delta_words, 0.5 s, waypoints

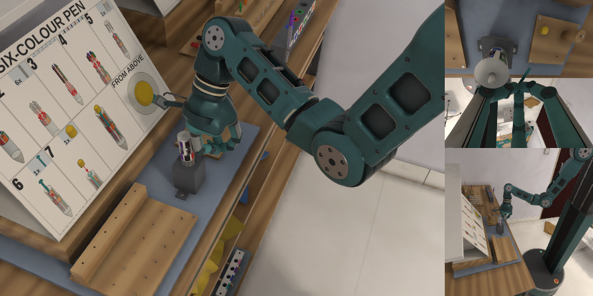R -4 646 619, 16 97 18, 71 -24 67, 0, tips 0 -9 151, 7 4 152, -7 4 152. Base. Camera 760, 0 73 69, 100 0 0

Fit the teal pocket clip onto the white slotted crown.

R left 26 down 5 near 7 tipaway 1 ccw 13 tipright 3t500502499i492497496m508497495 B500500500
